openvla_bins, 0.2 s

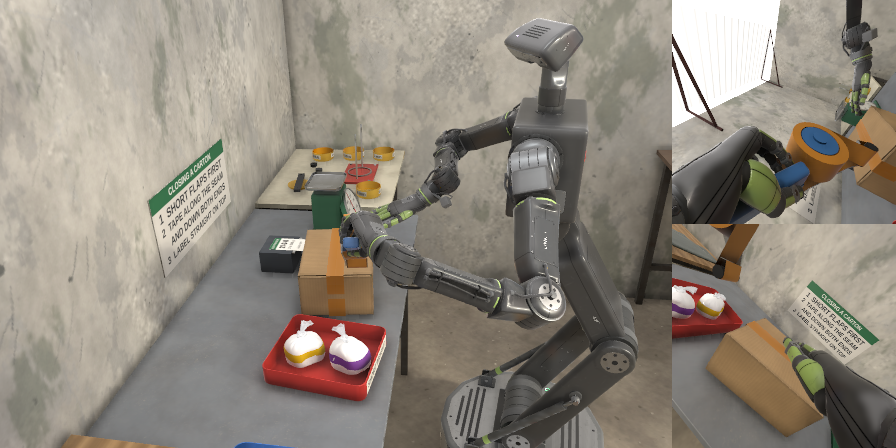R 171 38 1664, -22 88 42, -97 -16 -17, 20, tips 56 104 74, 26 140 101, 3 137 117, -17 145 98, -40 123 85. L 32 35 1261, -55 28 79, -5 93 -36, 16, tips 20 -19 125, 24 -52 124, 5 -49 120, -11 -41 107, -23 -27 92. Base. Camera 959, -5 -89 -45

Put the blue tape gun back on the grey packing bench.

129 123 125 128 128 128 71 128 128 128 128 129 127 128 131 125 128 128 128 128 128 128 128 128 128 128 128 128 5 128 128 128 128 128 128 128 128 128 128 128 128 128 128 128 128 128 128
